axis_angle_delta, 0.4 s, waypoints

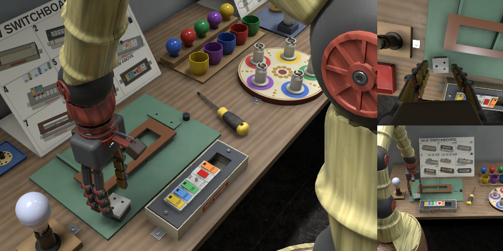R 511 -29 856, 0 -1 -100, 29 -96 1, 57. Camera 27 243 1533, 51 -52 -68, -72 -69 -1

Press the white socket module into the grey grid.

position: 0.1 -0.1 -0.1; rotation: 0.56 -0.24 0.79 0.2
